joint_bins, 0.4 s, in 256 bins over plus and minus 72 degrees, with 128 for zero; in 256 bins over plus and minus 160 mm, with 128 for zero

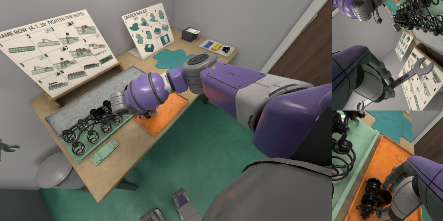R joints 91 20 -103 85 52 -102 150, 483 -130 30, 0 -1 -100, 21 -98 1, 39, tips 15 20 124, 24 74 125, 7 74 125, -10 40 66. L joints -3 60 12 107 -19 29 -14, 494 344 240, 100 0 0, 0 100 1, 7, tips 14 -37 125, 22 -59 126, 4 -60 126, -10 -41 66. Torso joints 464. Base. Head -30 55. Camera 134 -36 560, 50 -29 -82, -50 -87 0

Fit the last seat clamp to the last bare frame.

128 128 128 128 128 128 128 78 128 132 128 128 124 128 128 125 128 128 128 128 128 128 128 128 128 128 128 0 128 128 128 128 128 128 128 128 128 128 128 128 128 128 128 128 128 128
